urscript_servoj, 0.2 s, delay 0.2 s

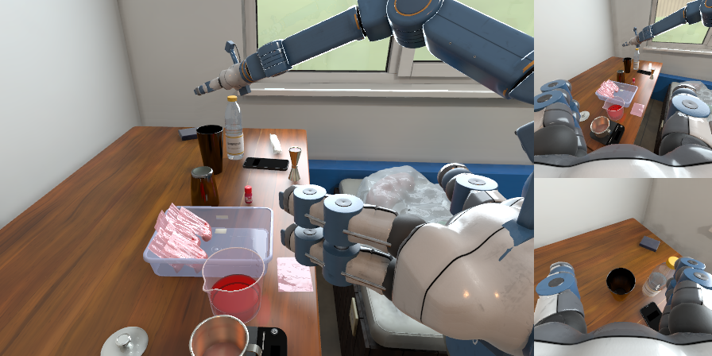R joints 45 47 24 64 57 -18 2, 668 -623 1048, 75 -52 -41, -57 -82 0, 115, tips 0 -72 116, 15 71 117, -15 71 117. L joints 23 8 2 140 84 68 -64, 384 105 1127, 45 -89 -7, -89 -45 2, 115, tips 0 72 116, 15 -71 117, -15 -71 117. Torso joints 168. Camera 457 319 1260, 8 -88 -47, -100 -8 -1
servoj([0.7823, 0.8145, 0.4207, 1.1119, 1.0034, -0.3168, 0.0358]) # right
rq_move(0) # right
set_thumb([0.000, -0.072, 0.116]) # right
set_index([0.015, 0.071, 0.117]) # right
set_middle([-0.015, 0.071, 0.117]) # right
servoj([0.4084, 0.1466, 0.0298, 2.4414, 1.4620, 1.1818, -1.1145]) # left
rq_move(0) # left
set_thumb([0.000, 0.072, 0.116]) # left
set_index([0.015, -0.071, 0.117]) # left
set_middle([-0.015, -0.071, 0.117]) # left
set_torso([0.168])

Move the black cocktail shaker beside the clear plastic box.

servoj([0.7798, 0.8109, 0.4182, 1.1097, 1.0179, -0.3146, 0.0237]) # right
set_index([0.015, 0.070, 0.117]) # right
set_middle([-0.015, 0.070, 0.117]) # right
servoj([0.4120, 0.1396, 0.0367, 2.4405, 1.4608, 1.1804, -1.1052]) # left
set_torso([0.126])
